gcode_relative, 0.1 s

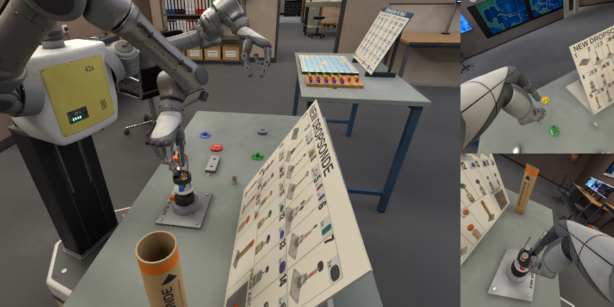R 525 -67 146, 18 -2 -98, 9 -100 3, 11, tips 15 31 134, 17 69 136, 7 47 71, -11 45 65. L 613 287 322, 9 -29 -95, -98 -19 -3, 9, tips 16 -33 134, 17 -69 136, 7 -47 80, -11 -44 71. Base. Camera 933 -574 566, -37 77 -52, 90 43 -1

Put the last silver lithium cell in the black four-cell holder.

T1 G91 G1 X-3.3 Y4.3 Z7.4 A-0.1 B0.0 C1.0 S13.7
T1 M100 (thumb) -0.2 -3.1 0.0
T1 M100 (index) 0.0 4.7 0.0
T1 M100 (middle) 0.0 0.4 -0.9
T1 M100 (ring) 0.0 -0.1 1.9
T2 G91 G1 X0.0 Y0.0 Z0.0 A0.0 B0.0 C0.0 S9.5
